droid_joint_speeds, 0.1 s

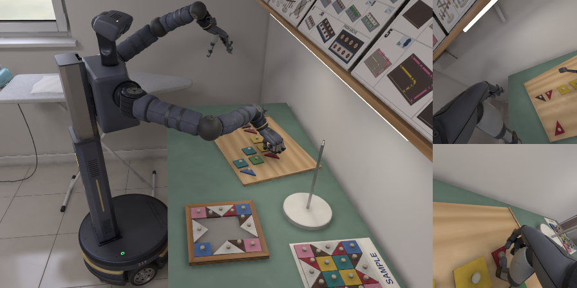R joints 81 56 -93 82 46 -79 93, 621 -459 847, 2 -4 -100, 51 -86 4, 8, tips 18 30 106, 18 63 108, 7 43 74, -10 40 66, -21 39 59. L joints 118 -1 -74 68 76 -101 67, 538 -91 1218, 0 0 -100, -100 0 0, 96, tips 15 12 123, 21 -106 124, 4 -106 125, -13 -107 122, -28 -104 102. Torso joints 624. Base. Camera -251 -1422 1740, 42 72 -56, 87 -49 2

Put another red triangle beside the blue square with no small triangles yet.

[-0.04, -0.01, 0.00, 0.02, -0.03, 0.01, 0.05, 0.96, 0.000, 0.000, 0.000, -0.005, -0.026, -0.005, 0.000, 0.000, 0.000, 0.000, 0.000, 0.000, 0.000, 0.000, 0.000, 0.00, 0.01, 0.00, 0.02, 0.00, 0.00, 0.01, 0.00, 0.000, 0.000, 0.000, 0.000, 0.000, 0.000, 0.000, 0.000, 0.000, 0.000, 0.000, 0.000, 0.000, 0.000, 0.000, 0.000, 0.000, 0.000, 0.00]
